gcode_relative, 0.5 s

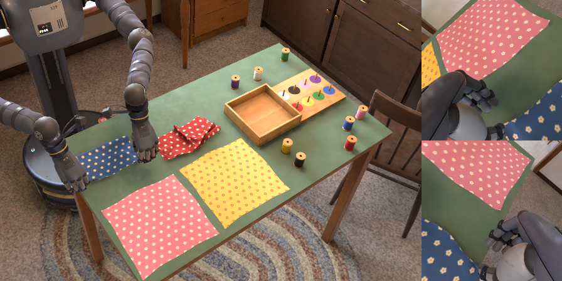R 697 -180 55, -20 8 -98, 98 10 -19, 27, tips 15 26 124, 21 68 125, 4 68 125, -13 69 122, -28 70 110. L 706 31 55, -20 -7 -98, -98 10 19, 26, tips 15 -26 124, 21 -68 126, 4 -68 126, -13 -68 121, -27 -70 110. Base. Camera 1659 -393 1310, -52 40 -75, 57 82 4

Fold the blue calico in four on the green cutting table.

T1 G91 G1 X-3.6 Y-11.5 Z28.4 A-0.4 B-6.9 C6.4 S49.7
T1 M100 (thumb) 0.0 -4.8 0.0
T1 M100 (index) 0.0 4.9 0.0
T1 M100 (middle) 0.0 4.5 0.0
T1 M100 (ring) 0.0 6.1 0.1
T1 M100 (little) 0.0 5.6 0.0
T2 G91 G1 X-7.5 Y15.6 Z32.2 A1.1 B-3.9 C-4.2 S49.3
T2 M100 (thumb) 0.0 4.8 0.0
T2 M100 (index) 0.0 -4.9 0.0
T2 M100 (middle) 0.0 -4.9 0.0
T2 M100 (ring) 0.0 -6.9 0.1
T2 M100 (little) 0.0 -5.6 0.0
